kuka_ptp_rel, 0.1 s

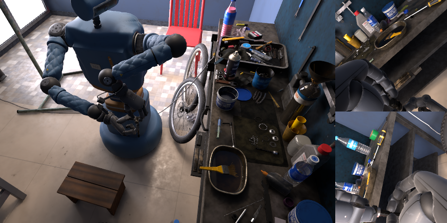R joints 81 -6 -89 71 -87 11 -93, 506 312 87, -42 91 3, 81 39 -44, 0, tips 17 36 107, 24 52 109, 6 45 63, -14 43 56. L joints 141 41 -124 113 94 -105 146, 508 306 141, 0 0 -100, -8 -100 0, 19, tips 17 -29 124, 25 -66 124, 6 -62 124, -13 -41 62. Torso joints 216. Camera 1057 563 876, -63 -13 -76, -20 98 0

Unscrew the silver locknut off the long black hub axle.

R: PTP_REL {A1 -0.02, A2 -0.01, A3 0.03, A4 -0.03, A5 0.04, A6 0.03, A7 -0.06}
L: PTP_REL {A1 0.80, A2 4.06, A3 0.48, A4 4.15, A5 -5.52, A6 3.60, A7 -9.93}
L: GRIP(24.4)
